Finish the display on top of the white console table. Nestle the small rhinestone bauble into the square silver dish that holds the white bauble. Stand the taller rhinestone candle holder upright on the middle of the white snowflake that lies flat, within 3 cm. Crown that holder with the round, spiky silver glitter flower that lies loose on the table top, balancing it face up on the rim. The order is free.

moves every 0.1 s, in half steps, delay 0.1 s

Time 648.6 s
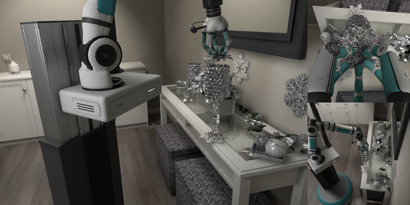C519 R568533505517598509560482578027t500473646i523495645m510515643r489516643l469497646e474436452

R497498500
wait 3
R496508498
R496516498
R497518500
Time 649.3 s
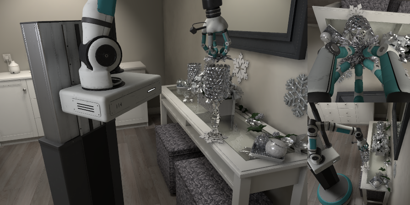C519 R568535505517598509560482578027t500473646i523495645m510515643r489516643l469497646e474436452

R499518498
R498516497
R498512497
hold
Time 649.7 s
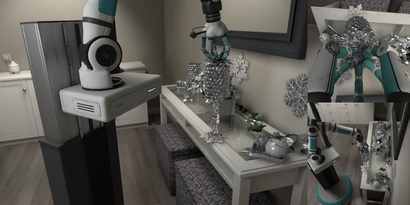C519 R568539504517598509560482578027t500473646i523495645m510515643r489516643l469497646e476437453

R497500500
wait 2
Ri495499498
Rt500499499i501497500m504506502r496505502l505495498
Rt500488500i513493502m512516504r489516504l494492500
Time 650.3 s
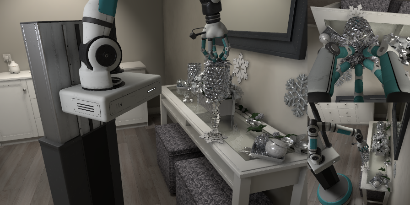C519 R568539505517598509560482578027t500473646i523495645m510515643r489516643l469497646e476437453

Rt500482501i521491502m516522504r484522504l486489501
Rt500481500i519493501m514518502r487518502l484491501
Rt500489500
Rt500496500l496498500
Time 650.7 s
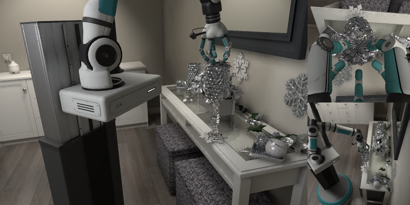C519 R568539505517598509560482578070t500456647i541487647m525534647r475535647l458487647e476437453

Rm501502500
R499496498
R499488498
R498474497
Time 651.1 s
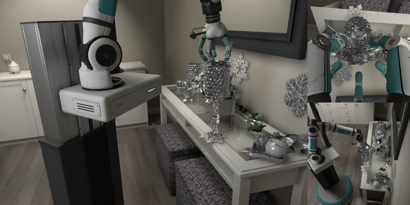C519 R568539505517598509560482578080t500452647i545485646m528539647r472539647l454485647e476437453

R493456495
R484444490
R456452476
R429468462
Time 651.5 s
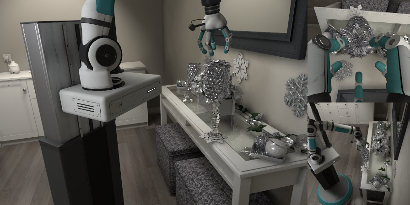C519 R566529503517598509560482578080t500452647i546485646m528539647r472539647l454485647e472435450

R416478454
R415484453501500502500
R424490458
R438494467
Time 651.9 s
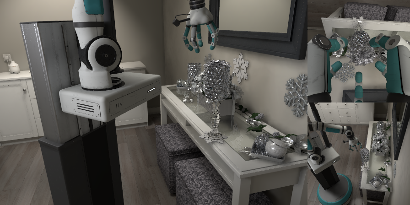C519 R548525493517598510560481578080t500452647i546485646m528539647r472539647l454485647e454433441

R457494475
R472496484
R485498491
hold
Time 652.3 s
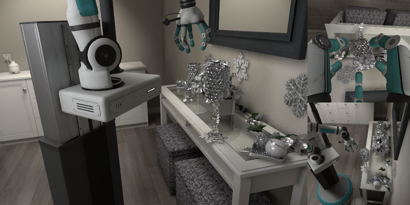C519 R540524489517598510560482578080t500452647i546485646m528539647r472539647l454485647e444434435

hold
hold
hold
hold
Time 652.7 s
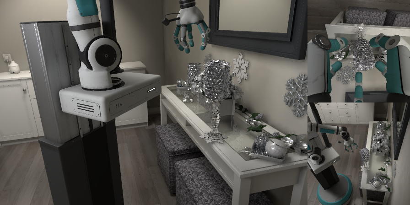C519 R539524489516598510560482578080t500452647i546485646m528539647r472539647l454485647e444434435

hold
hold
hold
hold
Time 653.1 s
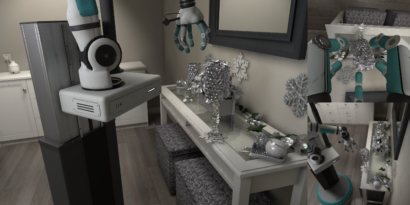C519 R539524489516598510560482578080t500452647i546485646m528539647r472539647l454485647e444434435

hold
hold
hold
hold
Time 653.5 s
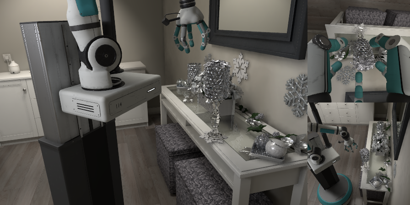C519 R539524489516598510560482578080t500452647i546485646m528539647r472539647l454485647e444434435

done
